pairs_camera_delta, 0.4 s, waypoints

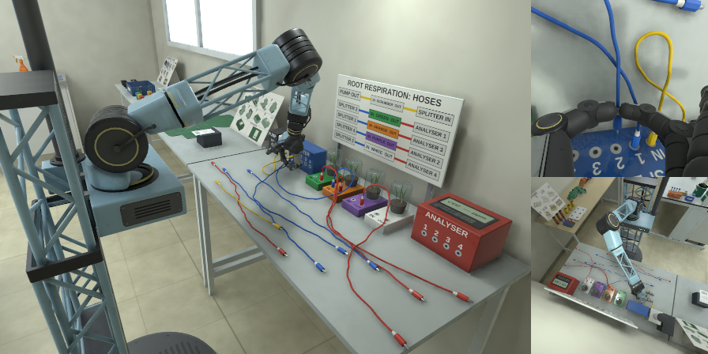R 100 -53 1539, -12 76 64, -54 -59 60, 1, tips 0 -15 158, 30 116 164, 0 9 160, -30 115 165. Base. Camera 659, 0 -90 -43

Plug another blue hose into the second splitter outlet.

position x=+9 y=-6 z=+1 grip=-1 thumb thumb_x=+0 thumb_y=+3 thumb_z=-2 index index_x=+0 index_y=+0 index_z=-1 middle middle_x=+0 middle_y=-5 middle_z=-3 ring ring_x=+0 ring_y=+5 ring_z=-4 | base forward=+0 left=+0 turn_left=+0.0
